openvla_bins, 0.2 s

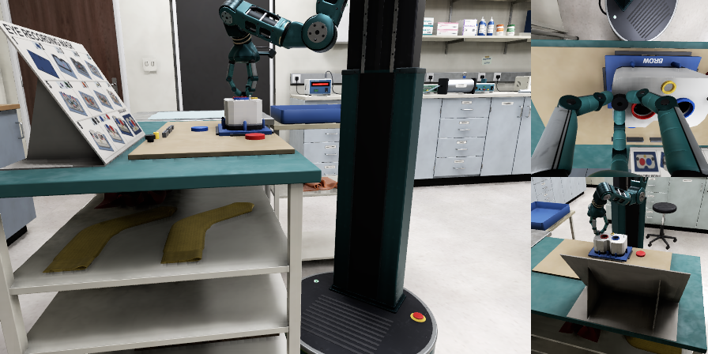R -67 -276 1150, 1 97 26, -36 24 -90, 22, tips 0 -20 151, 17 10 152, -16 9 151. Base. Camera 1014, -1 -97 -26

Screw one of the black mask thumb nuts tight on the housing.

128 128 128 127 47 107 36 128 128 128 128 128 128 128 128 128 128 128 128
